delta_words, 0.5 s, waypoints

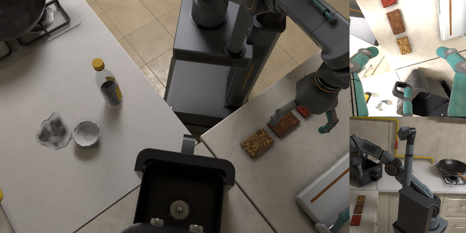R 306 683 284, 1 100 -2, -20 -2 -98, 117, tips 0 -67 146, 58 33 147, -58 33 147. Camera 954, -1 93 37, 100 1 0

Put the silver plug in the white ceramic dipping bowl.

R left 82 up 17 near 36 tipnear 8 cw 14 tipright 4 close 37t500513500i480489500m520489500
